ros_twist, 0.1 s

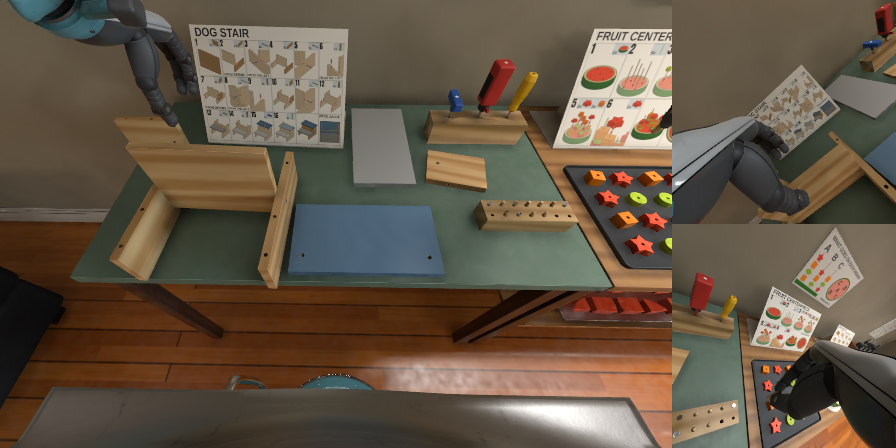R 513 -512 1111, 0 0 -100, 71 -71 0, 0, tips 15 37 124, 17 55 125, 6 44 63. L 494 230 1143, 1 -1 -100, -100 1 -2, 58, tips 15 -10 124, 21 -83 125, 4 -83 125. Base. Camera 134 1 1366, 56 1 -83, 2 -100 0

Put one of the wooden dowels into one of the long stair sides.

right_twist: {linear: {x: 0.000, y: 0.000, z: 0.000}, angular: {x: 0.00, y: 0.00, z: 0.00}}
right_gripper: {position: 0.000}
right_thumb: {thumb_x: 0.000, thumb_y: 0.000, thumb_z: 0.000}
right_index: {index_x: 0.000, index_y: 0.000, index_z: 0.000}
right_middle: {middle_x: 0.000, middle_y: 0.000, middle_z: 0.000}
left_twist: {linear: {x: 0.000, y: 0.000, z: 0.000}, angular: {x: 0.00, y: 0.00, z: 0.00}}
left_gripper: {position: 0.058}
left_thumb: {thumb_x: 0.000, thumb_y: 0.000, thumb_z: 0.000}
left_index: {index_x: 0.000, index_y: 0.000, index_z: 0.000}
left_middle: {middle_x: 0.000, middle_y: 0.000, middle_z: 0.000}
cmd_vel: {linear: {x: 0.000, y: 0.032}, angular: {z: 0.00}}
